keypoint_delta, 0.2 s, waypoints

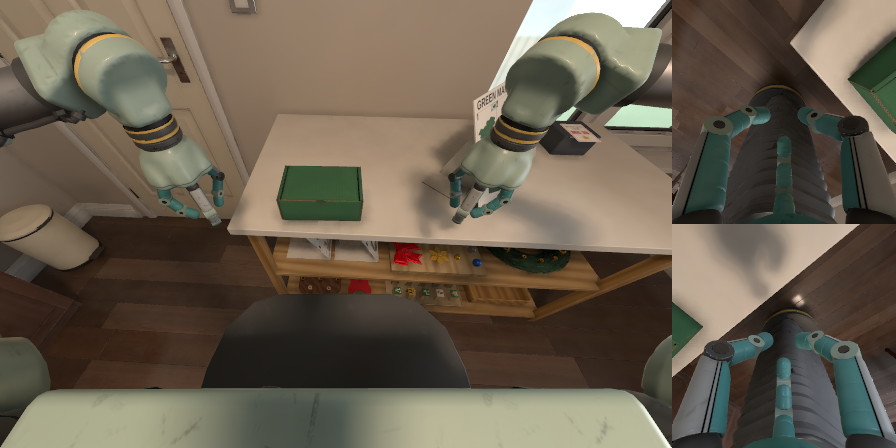R 252 327 293, 0 100 0, 34 0 -94, 29, tips 0 -23 147, 19 11 146, -20 11 147. L -247 327 290, 0 100 0, 34 0 94, 38, tips 0 27 147, 23 -13 146, -24 -13 146. Base. Head 0 52. Camera 487, 0 79 62, 100 0 0

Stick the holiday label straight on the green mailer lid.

R501500500497500504500500495t500500500i500500500m500500500 L501500500499499500499499500t500499499i500500500m500500500 B502451514
